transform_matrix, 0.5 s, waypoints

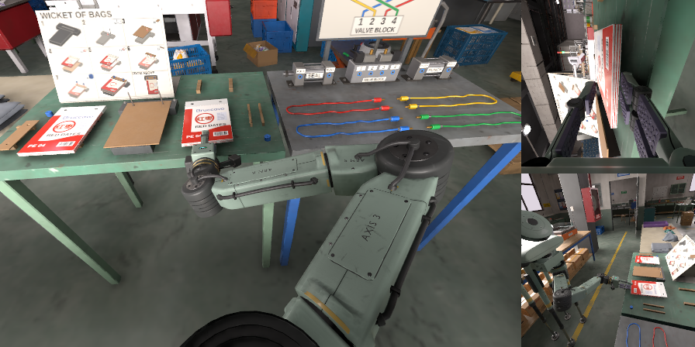R 792 84 32, 98 6 -20, -20 -1 -98, 34. Base. Camera 236 -9 450, 70 -8 -71, -11 -99 0
matrix: 0.060 -0.201 0.978 0.792 -0.998 -0.013 0.059 0.084 0.001 -0.980 -0.201 0.032; gripper: 0.034
base: 0.000 0.000 0.000

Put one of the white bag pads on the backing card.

matrix: 0.059 -0.174 0.983 0.806 -0.998 -0.007 0.059 0.084 -0.003 -0.985 -0.174 0.033; gripper: 0.000
